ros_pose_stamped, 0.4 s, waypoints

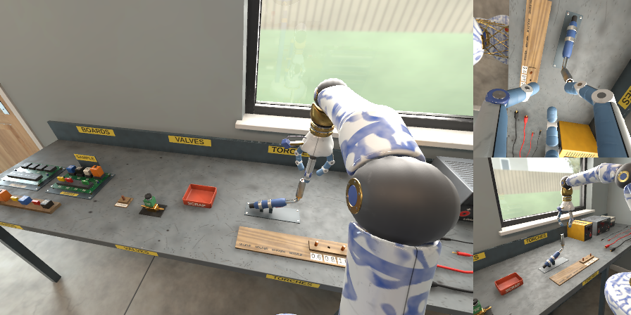R 537 22 287, 3 -2 -100, 95 -30 3, 47, tips 0 -32 146, 27 15 146, -27 16 147. Base. Camera 26 166 710, 78 14 -60, 17 -99 0
pose: {position: {x: 0.5375, y: 0.0217, z: 0.2868}, orientation: {x: 0.805, y: 0.593, z: 0.005, w: 0.015}}
gripper: {position: 0.0471}
thumb: {thumb_x: 0.0000, thumb_y: -0.0320, thumb_z: 0.1461}
index: {index_x: 0.0272, index_y: 0.0154, index_z: 0.1464}
middle: {middle_x: -0.0273, middle_y: 0.0155, middle_z: 0.1465}
base: {forward: 0.0000, left: 0.0000, turn_left: 0.000}

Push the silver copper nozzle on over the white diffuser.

pose: {position: {x: 0.4992, y: 0.0207, z: 0.3036}, orientation: {x: 0.805, y: 0.593, z: 0.002, w: 0.013}}
gripper: {position: 0.0524}
thumb: {thumb_x: 0.0000, thumb_y: -0.0336, thumb_z: 0.1461}
index: {index_x: 0.0299, index_y: 0.0173, index_z: 0.1464}
middle: {middle_x: -0.0293, middle_y: 0.0170, middle_z: 0.1465}
base: {forward: -0.0001, left: 0.0000, turn_left: 0.000}
